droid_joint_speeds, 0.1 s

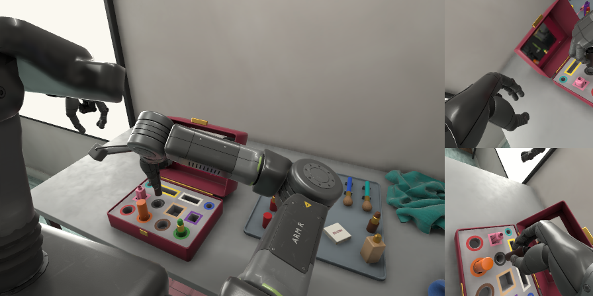R joints 101 12 -72 114 60 -89 59, 439 89 124, 5 -1 -100, 79 61 4, 10, tips 15 34 124, 23 58 125, 6 62 125, -10 43 56, -22 42 51. L joints 106 69 -57 110 94 -88 16, 483 298 223, 0 0 -100, -89 45 0, 32, tips 15 -23 125, 24 -70 125, 6 -71 125, -10 -40 66, -21 -39 59. Torso joints 145. Base. Camera -7 -254 559, 80 29 -53, 34 -94 0

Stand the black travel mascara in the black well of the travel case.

[-0.08, 0.07, -0.07, 0.24, -0.32, 0.09, 0.15, 1.00, 0.000, 0.000, 0.000, 0.000, 0.000, 0.000, 0.000, 0.000, 0.000, 0.000, 0.000, 0.000, 0.000, 0.000, 0.000, 0.00, 0.00, 0.00, 0.00, 0.00, 0.00, 0.00, 0.66, 0.000, 0.000, 0.000, 0.000, 0.000, 0.000, 0.000, 0.000, 0.000, 0.000, 0.000, 0.000, 0.000, 0.000, 0.000, 0.000, 0.000, 0.000, 0.00]
